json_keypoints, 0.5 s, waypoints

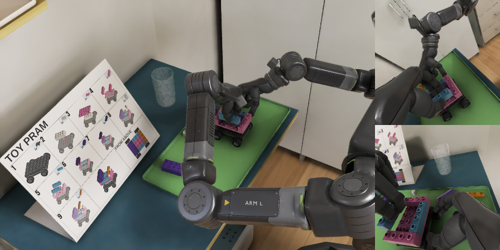R 477 -103 41, -3 77 -64, 99 -5 -11, 45, tips 15 16 124, 24 76 125, 6 76 125, -10 40 66, -21 39 59. L 460 -30 108, -1 -2 -100, 1 100 -2, 10, tips 16 -34 124, 23 -60 125, 6 -58 125, -10 -43 56, -22 -42 51. Base. Camera -26 767 1034, 44 -54 -71, -82 -57 -8
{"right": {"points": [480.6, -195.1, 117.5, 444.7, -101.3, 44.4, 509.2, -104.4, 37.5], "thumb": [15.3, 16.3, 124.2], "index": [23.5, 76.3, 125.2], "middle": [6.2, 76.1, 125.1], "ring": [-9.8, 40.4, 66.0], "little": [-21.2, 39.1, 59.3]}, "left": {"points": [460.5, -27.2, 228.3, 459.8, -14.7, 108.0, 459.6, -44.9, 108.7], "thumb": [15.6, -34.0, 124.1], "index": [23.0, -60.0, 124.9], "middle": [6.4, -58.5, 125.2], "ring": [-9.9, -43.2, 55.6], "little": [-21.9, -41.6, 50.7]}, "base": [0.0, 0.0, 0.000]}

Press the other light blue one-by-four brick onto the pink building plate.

{"right": {"points": [479.8, -195.3, 113.5, 443.7, -102.2, 39.4, 508.5, -105.2, 32.7], "thumb": [6.4, 16.0, 123.8], "index": [23.4, 76.7, 125.9], "middle": [6.2, 75.6, 125.0], "ring": [-9.9, 40.4, 66.1], "little": [-20.9, 39.2, 59.3]}, "left": {"points": [452.3, -29.0, 222.3, 461.4, -20.3, 102.6, 461.3, -40.3, 102.8], "thumb": [16.7, -55.0, 116.1], "index": [21.6, -50.3, 121.4], "middle": [5.1, -47.0, 120.1], "ring": [-10.0, -42.6, 55.8], "little": [-21.6, -41.6, 50.7]}, "base": [0.0, -0.1, 0.000]}
